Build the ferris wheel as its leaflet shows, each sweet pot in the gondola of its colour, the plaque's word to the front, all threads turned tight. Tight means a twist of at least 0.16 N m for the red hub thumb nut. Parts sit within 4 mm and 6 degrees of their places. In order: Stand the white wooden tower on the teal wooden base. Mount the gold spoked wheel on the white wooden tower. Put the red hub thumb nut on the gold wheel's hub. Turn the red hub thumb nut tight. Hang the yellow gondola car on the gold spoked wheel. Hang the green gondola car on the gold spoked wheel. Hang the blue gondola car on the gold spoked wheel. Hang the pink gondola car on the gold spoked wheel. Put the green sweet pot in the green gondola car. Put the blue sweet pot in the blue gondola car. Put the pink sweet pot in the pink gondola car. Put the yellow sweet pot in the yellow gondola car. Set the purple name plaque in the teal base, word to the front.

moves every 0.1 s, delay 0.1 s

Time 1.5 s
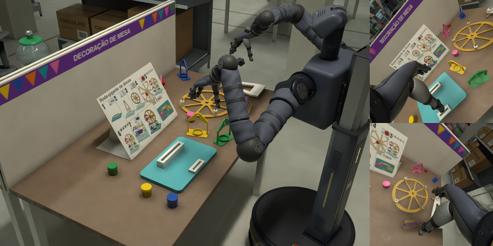C533 R565682681500600499428501570096t515488623i521606624m504606625r487607622l472604602e633646726 L523694595500600500572500430096t515512623i521394624m504394625r487393622l472396602e558704526

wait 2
Li501500500r500511501l500502501
Li502500500m501500500r500542494l502524507
Lm502500500r502564467l506554496
Li502500500r503552448l507562468
Lr502524454l504539454
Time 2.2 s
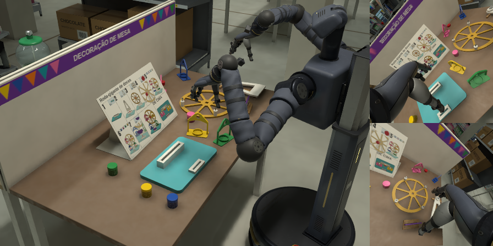C533 R565682681500600499428501570096t515488623i521606624m504606625r487607622l472604602e633646726 L523694595500600500572500430096t515512623i523395624m505394625r488435615l474421609e558704526

Lr501504475l502512462
hold
Lt500499500i500501500m500501500r500500496l501500495
R500493501499499500500e504494500 L500501502502501501500t500491501i500512501m500509500l500500498
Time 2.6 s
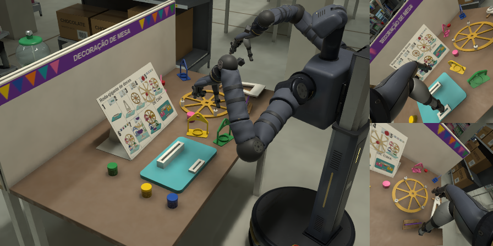C533 R565682681500600499428501570096t515488623i521606624m504606625r487607622l472604602e633646726 L523694595500600500572500430096t515512623i524395624m506394625r490460568l479461562e558704526

R499482503497498501500e511486500 L500503506505503502500t500489501i500514501m500512500
R499470502496498501500e517474495 L501505510509505503500t500492501i500506500m500512500l500500499
R500460500496498501500e516471490 L501508515512507504500t500494500i500504500m500505500
R500457498497500500500e513472486 L501510519514508504500t500498500i500501500m501500500
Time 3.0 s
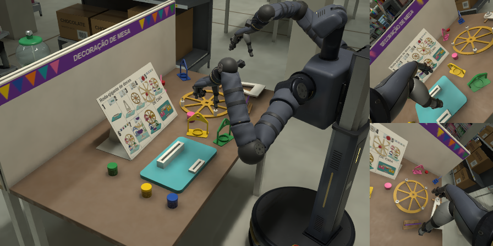C533 R565675681500600496427503568096t515488623i521606624m504606625r487607622l472604602e637640725 L523696598498600507569507428081t515502624i524407625m506405625r490460566l478461560e561707526

R500462498498501499500e510474483 L500511521515509504500t500489501i500507501m500503500r500500499l501500499
R500471499499502499500e506481484 L499512524516510504500t500498500i500501500m500501500r500500501l501500500
R500479500500502499500 L499513527516511503500t500489501i500505501m500506500r500500499l500500499
R500487501500502499500 L500514529515512502500t500502500i500498500m500501500r500500501l500500501
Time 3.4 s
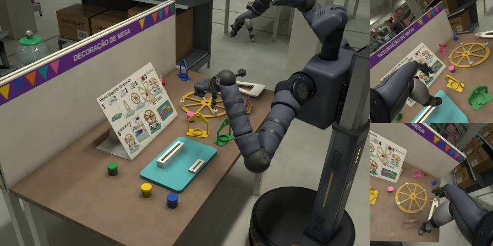C533 R565658680500600493427505568096t515488623i521606624m504606625r487607622l472604602e642630719 L523700608494596529557527423070t515495625i524411626m506408625r490460565l479461559e567718527

R500492501e502492494 L500514531514513501500
R500496500e503493495 L500514534514513500500t500505499
L500513537513514500500i500499499
L500513541511516499500
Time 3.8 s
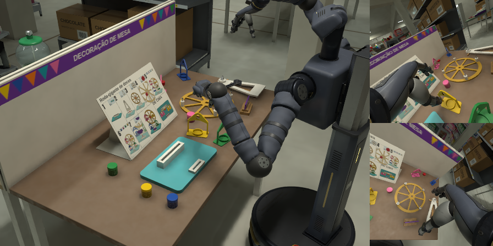C533 R565654680501600492429506570096t515488623i521606624m504606625r487607622l472604602e642627716 L523706622500587549542544421072t515496625i524409626m506409625r490460566l479461560e569725530

R500500501 L501512545508517499500l500500499
L502510547506517499500
L504507547503516499500
L506505545501515500500
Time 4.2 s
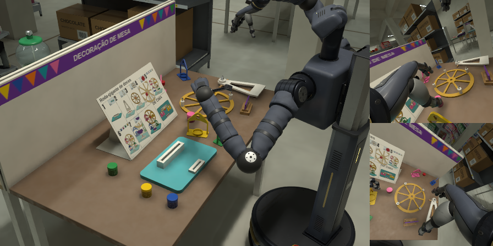C533 R565654681501600493429506570096t515488623i521606624m504606625r487607622l472604602e643627716 L524711641515580558523554419073t515497624i524409625m506409625r490460566l478461560e559722535

L506503540499514501500
L506501536498512501500
L507500537497512502500e475513546
L511499543495514503500e476521561
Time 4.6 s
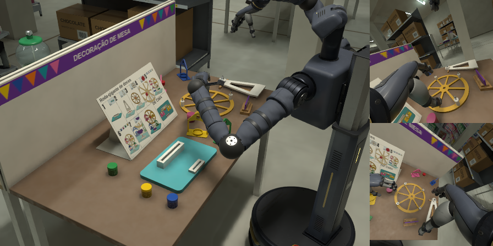C533 R565654681501600493429506570096t515488623i521606624m504606625r487607622l472604602e643627716 L526712659526581552505553415073t515497624i524409625m506409625r490460566l478461559e543715546

L516497549493515505500
L519495551492515507500
L522495551492514508500
L524495550492514509500
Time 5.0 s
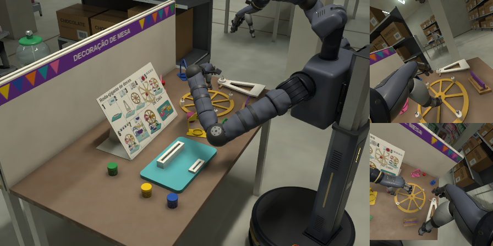C533 R564654681501600493429506570096t515488623i521606624m504606625r487607622l472604602e642626716 L533712678531587538482544412073t515497624i524409625m506409625r490460566l478461559e533720574

L526496548492513510500
L528498547492511510500
L530501547492510510500
L531505546493510510500
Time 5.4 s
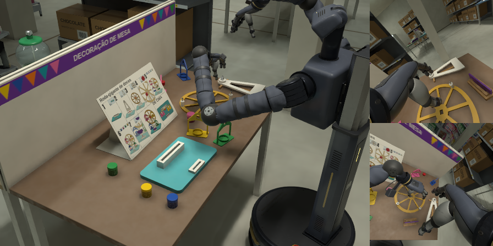C533 R565654681501600493429506570096t515488623i521606624m504606625r487607622l472604602e642626716 L543711699524595520460529413073t515497624i524409625m506409625r490460566l478461559e529714603

L531509544494509510500
L531515542495507509500
L530521541496506508500
L528527538496506507500e518492536
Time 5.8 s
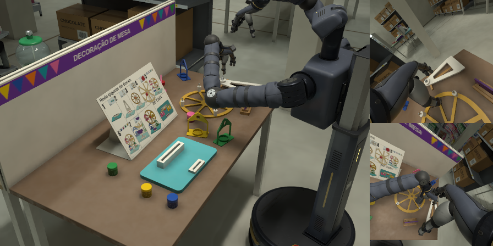C533 R565654681501600493429506570096t515488623i521606624m504606625r487607622l472604602e642626716 L556715718513599508445513417073t515497624i524409625m506409625r490460566l478461559e534708627

L526531535497505506500e518494531
L522536532498503505500e520501527
L519538528499503504500
L514536521500502503500
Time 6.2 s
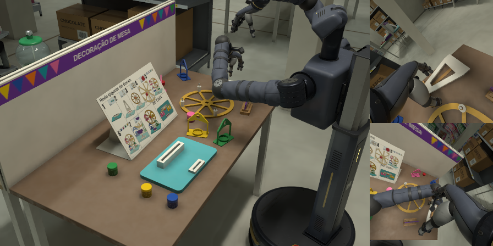C533 R565654681501600493429506570096t515488623i521606624m504606625r487607622l472604602e642627716 L567728734504600501438503422073t515497624i524409625m506409625r490460566l478461559e543705641

L509531514500501502500
L504523508
L502515504
L501509502
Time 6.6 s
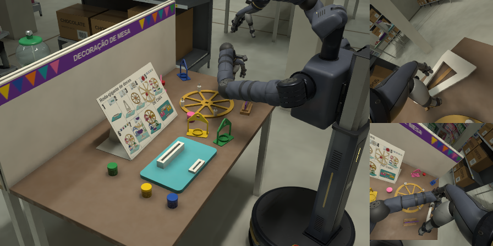C533 R565654681501600493429506570096t515488623i521606624m504606625r487607622l472604602e642627716 L571742741500600500436500423073t515497624i524409625m506409625r490460566l478461559e549709647

L501505500
L500502500
hold
L500500500
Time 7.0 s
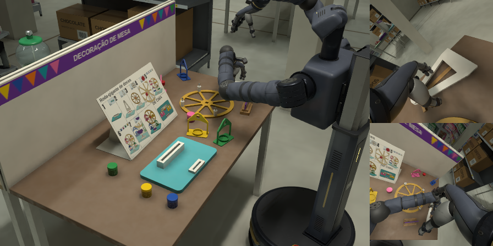C533 R565654681501600493429506570096t515488623i521606624m504606625r487607622l472604602e642627716 L572744741500600500436500423073t515497624i524409625m506409625r490460566l478461559e550711647

hold
L500502500t500493500i500507500m500506500
L500507500500500501500t500487500i500513500m500512500
L500513500t500487500i500513500m500512500
L500518500500501500500t500488500i500512500m500512500
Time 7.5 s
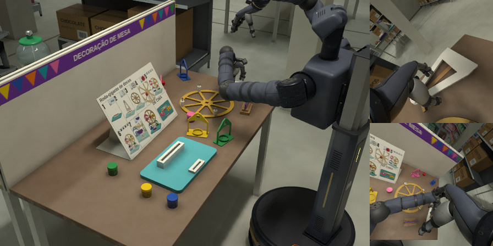C533 R565654681501600493429506570096t515488623i521606624m504606625r487607622l472604602e642627716 L571746741500600500436500423061t515491624i524415625m506415625r490460566l478461559e550711647

L500520500t500490500i500512500m500512500
L500517500t500491500i500512500m500512500
L500513500t500491500i500511500m500512500
L500508500t500491500i500505500m500505500
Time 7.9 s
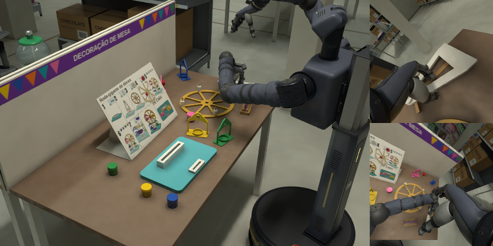C533 R565654681501600493429506570096t515488623i521606624m504606625r487607622l472604602e642627716 L571754741500600500436500423032t515478624i524431625m506430625r490460566l478461559e551715646

L500505500t500492500i499500500m500505500
Lt501493498i499504499m500504498r500500499
Lt502478492i498513496m500512495r500500497l501499498
Lt504465483i498519493m499519490
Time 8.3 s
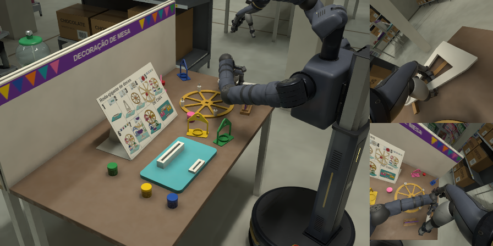C533 R565654681501600493429506570096t515488623i521606624m504606625r487607622l472604602e642627716 L571756741500600500436500424021t515472625i523435625m506436626r490460566l478461559e552716646

Lm499518491r500500497l501499497
L500497500t504464483i497520492m499520490r500500497
L500488500t504465484i497520493m499520491l500500498
L500479500t504467485i497519493m498519491r500500497l500500498
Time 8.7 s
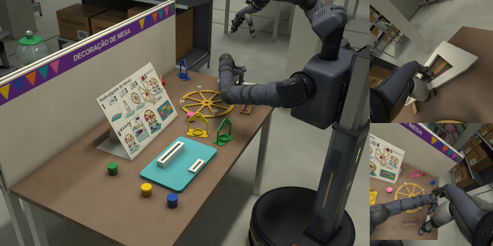C533 R565654681501600493429506570096t515488623i521606624m504606625r487607622l472604602e642627716 L571755741500600500436500423018t516470624i524437625m509437625r490460562l479460556e552716646

L500474500t504468487i497517494m496518492l500500498
L499472499t504472489i497514495m496516493r500499497l500499498
L495471496502499500500t503476491i497512496m496514494r500499497l500499498e489488495
L489469490505499499500t503479493i498511496m497512495l500499498
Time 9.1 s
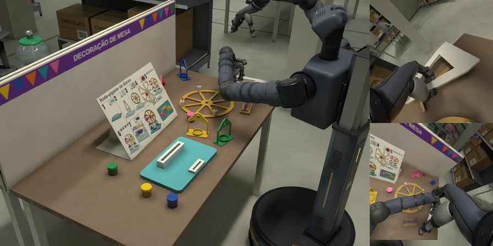C533 R565654681501600492429506570096t515488623i521606624m504606625r487607622l472604602e642627716 L571744741500600500436500423018t515471624i524438625m507437625r490460559l478459554e550711647

L479469480507498498500t503481494i498511497m499512495r500499498l500499498
L471468472509498498500
L467470467511498498500t502480493i498512496r500499499
L466473464511498499500t502479493r499499499
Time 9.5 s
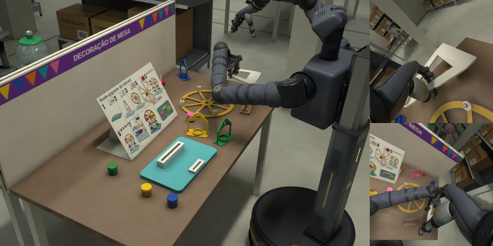C533 R565654681501600492429506570096t515488623i521606624m504606625r487607622l472604602e643627716 L561731732501599512438511422019t516471624i524437626m506438625r490458557l478458551e541710637

L466475462511498499500t501479493
L467476461511499500500t501477493i498512496m500512495r500499499
L468478459511500501500t501477492i498513496e485503451
L469480458511500501500t502477492e488502450
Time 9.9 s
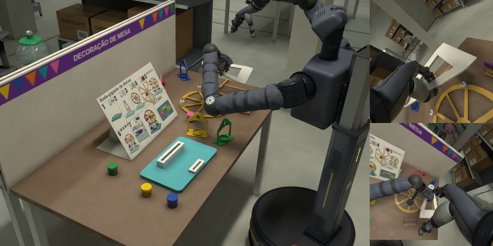C533 R565654681501600492429506570096t515488623i521606624m504606625r487607622l472604602e643627716 L547720716501596529440524424019t516471624i523437626m506438625r490458556l478458551e532713617

L469480457511501502500
L470481456511501503500t502478493i499512496
L471482456511501504500
L473484455510501506500t502479493i499511496m499512495
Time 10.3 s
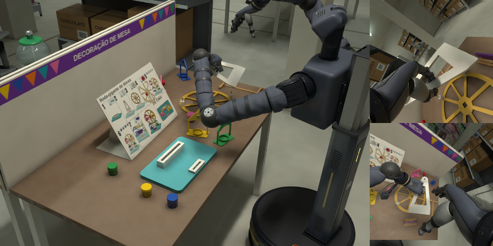C533 R565654681501600492429506570096t515488623i521606624m504606625r487607622l472604602e642627716 L533712698497589545438534429019t515471624i524438626m507437625r490457556l478458551e528714595

L473485453509501507500t502480493
L474486453509501507500t502480494m499511495
L475487452508501508500
L476489452507501510500t502479493e510490453
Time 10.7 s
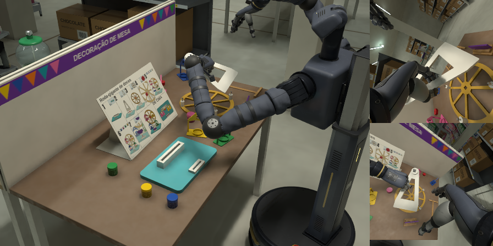C533 R565654681501600492429506570096t515488623i521606624m504606625r487607622l472604602e642627716 L522705678488581558433537435019t515472624i524438625m507438625r490457556l478458551e530714575

L477490451507501511500
L477491450507500511500
L478493450506499512500t503477492i498511496m498512494
L480495452505499513500
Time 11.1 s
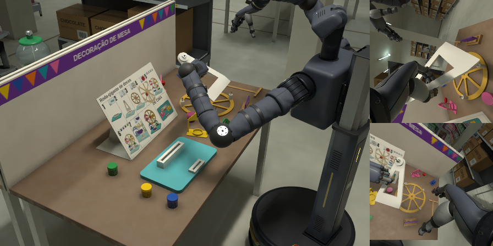C533 R565654681501600492429506570096t515488623i521606624m504606625r487607622l472604602e643627716 L511700656476571566427532439019t515472624i524438625m507438625r490457556l478458551e536709554

L482496455504499513500m499512495
L483497457504498512500t504475492i498512496m500512495
L483499455504497513500
L481501451504495514500
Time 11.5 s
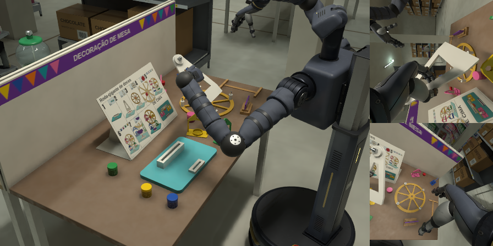C533 R565654681501600492429506570096t515488623i521606624m504606625r487607622l472604602e643627716 L504698637461560570423521439019t515472624i524438625m507438625r490457556l478458551e545710541

L481504447504494515500t503477492
L482505446503494516500e523530499
L483507447503493516500t503478493i498511496e523526499
L483509447504492515500e522525501
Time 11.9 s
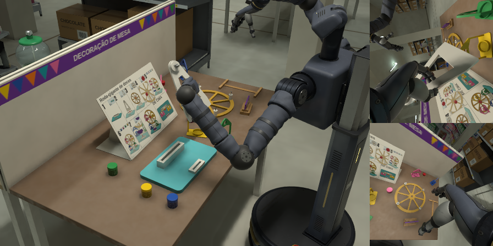C533 R565654681501600492429506570096t515488623i521606624m504606625r487607622l472604602e643627716 L495698615443544569425506434019t515471624i524438625m507438625r490457556l478458551e555724540

L483512447504491515500e521525503
L484513448503491516500e520523504
L485516449503491516500e520521506
L485519450504490515500e519520508
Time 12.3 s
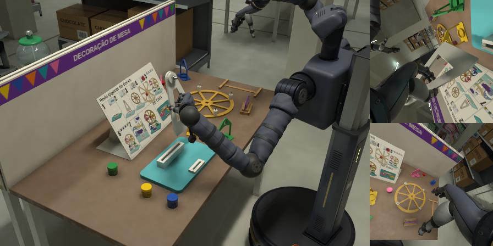C533 R565654681501600492429506570096t515488623i521606624m504606625r487607622l472604602e642627716 L488701592427524564433493426019t515472624i523438625m507438625r490457556l478458551e564734541

L487521456504490513500e517519509
L490521464504491511500e514517509
L493518475503493508500
L496515485502495505500
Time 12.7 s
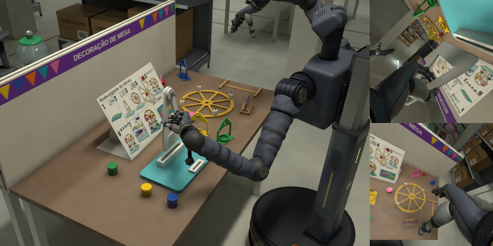C533 R565654681501600493429506570096t515488623i521606624m504606625r487607622l472604602e642627716 L483708576417506555444486418019t515472624i523438625m507438625r490457556l478458551e571742544

L498510493501497503500
L499506497501498502500
L500503499
L500502500
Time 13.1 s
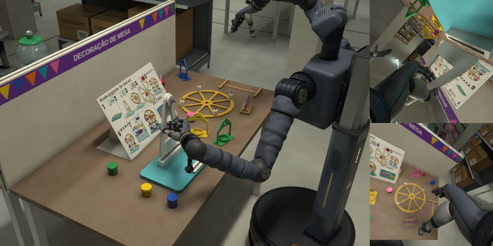C533 R565654681501600493429506570096t515488623i521606624m504606625r487607622l472604602e642627716 L482712571414500551450484415019t515472624i523438625m507438625r490457556l478458551e573745547

hold
hold
L502502501500501499500
L503504502501502498500
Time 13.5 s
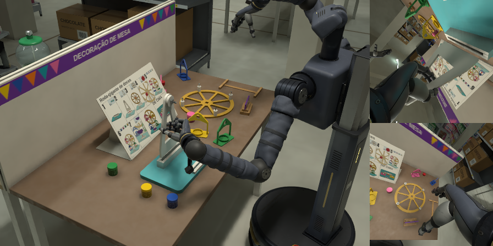C533 R565654681501600493429506570096t515488623i521606624m504606625r487607622l472604602e642627716 L482713571414500551450485415019t515472624i523438625m507438625r490457556l478458551e573745547

L503503502
L501501501
hold
L500500500
hold
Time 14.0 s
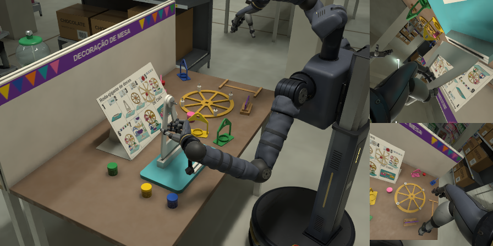C533 R565654681501600493429506570096t515488623i521606624m504606625r487607622l472604602e642627716 L483714572415501552448486416019t515472624i523438625m507438625r490457556l478458551e574746547

L501500500
hold
L500500500
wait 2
L501502500
L501504500
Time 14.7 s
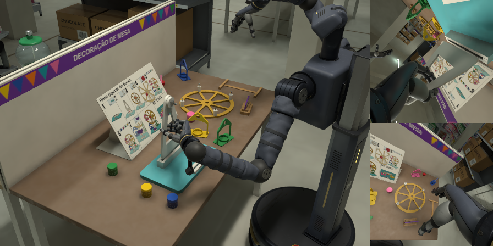C533 R565654681501600493429506570096t515488623i521606624m504606625r487607622l472604602e642627716 L483715572415501552448486416019t515472624i523438625m507438625r490457556l478458551e574746547

L500505500
L500504500
L500503499
hold
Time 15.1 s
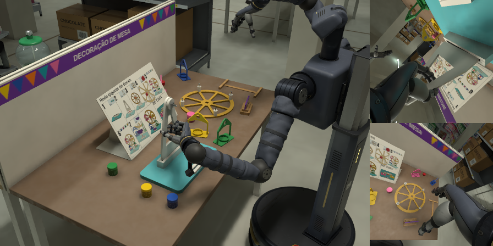C533 R565654681501600493429506570096t515488623i521606624m504606625r487607622l472604602e642627716 L483717572415501552448486416019t515472624i523438625m507438625r490457556l478458551e575747548

L499500498
L499500498
L499500498
hold
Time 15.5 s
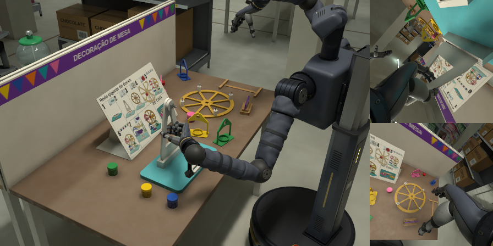C533 R565654681501600493429506570096t515488623i521606624m504606625r487607622l472604602e642627716 L482717571415501552448486416019t516472624i523438625m507438625r490457556l478458551e574746548

hold
hold
L502500502499499501500
L502501504497499502500
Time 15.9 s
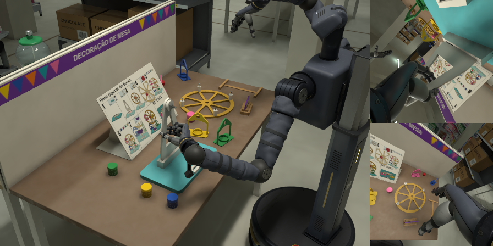C533 R565654681501600493429506570096t515488623i521606624m504606625r487607622l472604602e642627716 L482717571415501552448486416019t516472624i523438625m507438625r490457556l478458551e574746548

L503503505497499502500
L503505505497500502500
L502508503
L501509502499500501500
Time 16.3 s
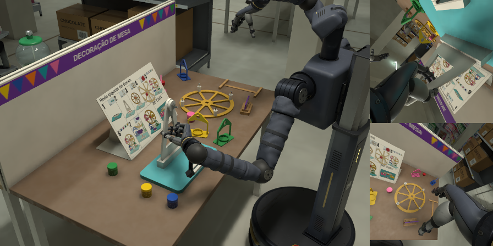C533 R565654681501600493429506570096t515488623i521606624m504606625r487607622l472604602e642627716 L483719573414501551450480416019t516472624i523438625m507438625r490457556l478458551e576748548

L501511501
L501510501
L501508501
L500506500
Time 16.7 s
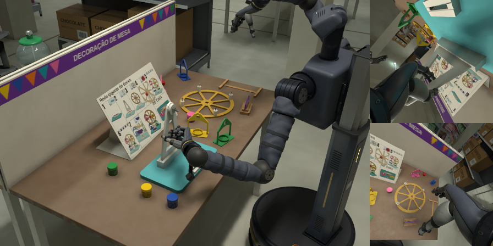C533 R565654681501600493429506570096t515488623i521606624m504606625r487607622l472604602e642627716 L483724573414500551450480416019t516472624i523438625m507438625r490457556l478458551e578749550

L500503500
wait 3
Lt501488497i500505499m499506498
Lt501500500i500501500m500501500
Lt500501500i500498500m500499500
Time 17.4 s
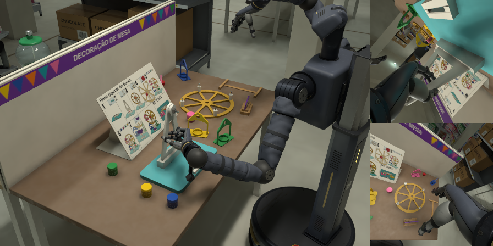C533 R565654681501600493429506570096t515488623i521606624m504606625r487607622l472604602e642627716 L483725573414500551450480416020t515472624i524438625m506438626r490457556l478458551e578750550

Lt500503500i499497500m500497500
Lt500503500i500496500m500496500
Lt500507500i500492500m500491500r500501502l500501501
Lt500514500i500485500m500484500r500502506l501502505
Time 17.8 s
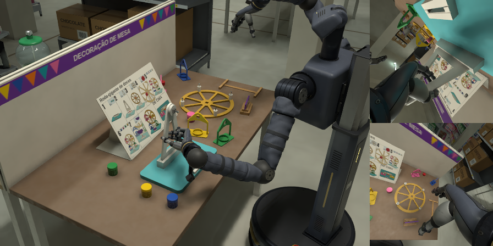C533 R565654681501600493429506570096t515488623i521606624m504606625r487607622l472604602e642627716 L483725573414500551450480416027t515476624i523434626m506434626r490457556l478458551e578750550

Lt500514500i500483500m500483500r500502506l500501503
Lr500503504l501501505
Lr500500504l500501504
hold
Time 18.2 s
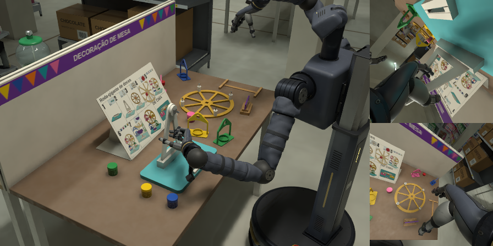C533 R565654681501600493429506570096t515488623i521606624m504606625r487607622l472604602e642627716 L483725573414500551450480416058t515490625i523417626m506416626r490460562l478460556e578750550

Lr500499503l500501502
hold
Lr500500502l501500501
L501500499
L502500499
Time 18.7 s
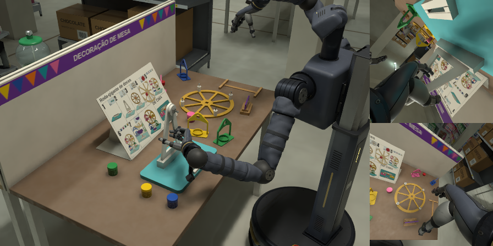C533 R565654681501600493429506570096t515488623i521606624m504606625r487607622l472604602e642627716 L483725573414500551450480416060t515491624i523416626m506416626r490460565l478461559e578750550

L506500497
L513500493
L517500490
L519499489
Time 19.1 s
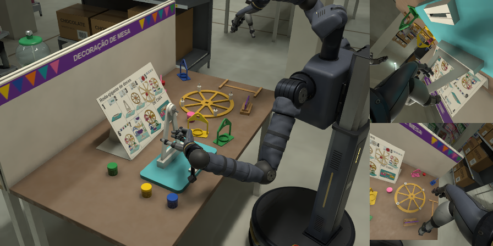C533 R565654681501600493429506570096t515488623i521606624m504606625r487607622l472604602e642627716 L486725571414501551450480416060t515491624i523416626m506416626r490460566l479461560e580750550

L520498490499501499500
L521497494498502496500
L524493502497504493500
L527488513496507490500
